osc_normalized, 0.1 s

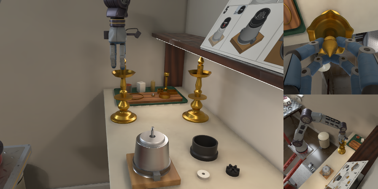R 653 -416 233, 0 0 -100, -99 17 0, 16, tips 17 -17 146, 18 16 146, -18 4 142, -18 -5 143. Base. Camera -249 -338 426, 93 -18 -33, -19 -98 2

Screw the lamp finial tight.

[0.000, 0.000, 0.000, 0.000, 0.000, 0.000, 0.94, -0.006, -0.076, 0.025, 0.006, 0.094, 0.044, 0.000, 0.063, 0.038, 0.000, -0.063, 0.038, 0.000, 0.000, 0.000]
